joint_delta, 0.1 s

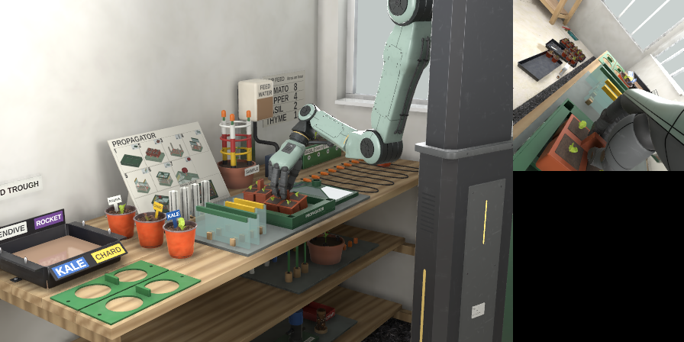R joints 1 11 91 41 -105 -105, 508 117 98, 15 9 -98, -35 94 3, 9, tips 18 40 148, 31 68 151, 9 68 151, -14 52 67. Torso joints 746. Camera -1167 1241 684, 83 -51 -25, -52 -85 -1

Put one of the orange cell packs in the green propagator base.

R502501491499504496503t501495501i500501499m500500499r500500500
